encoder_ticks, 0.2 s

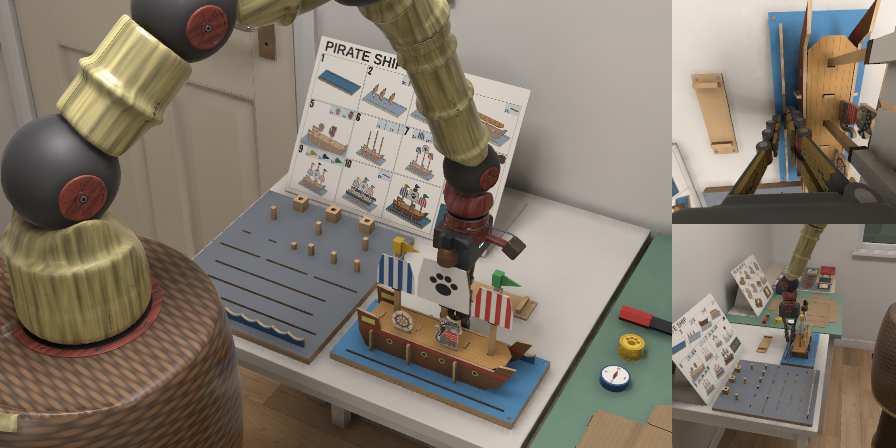R joints 14 48 31 78 -3 25 -114, 600 -149 37, -4 -1 -100, -98 -20 4, 10. Torso joints 413. Base. Camera -508 -922 1207, 59 55 -59, 67 -74 -2
2210,2594,2398,2940,2018,2329,755,10,413,0,0,2048

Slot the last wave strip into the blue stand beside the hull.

2180,2570,2393,2951,2022,2349,782,10,413,0,0,2048
